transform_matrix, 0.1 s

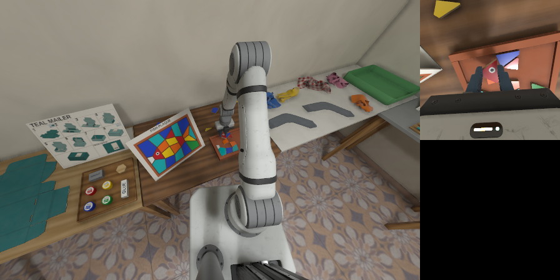R 546 14 67, 1 0 -100, 19 -98 0, 28. Base. Camera -6 145 820, 56 -4 -83, -8 -100 0
matrix: 0.981 0.192 0.010 0.546 0.192 -0.981 0.001 0.014 0.010 0.000 -1.000 0.067; gripper: 0.028
base: 0.000 0.000 0.000

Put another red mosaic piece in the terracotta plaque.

matrix: 0.959 0.285 0.001 0.502 0.285 -0.959 0.003 0.026 0.001 -0.002 -1.000 0.060; gripper: 0.025
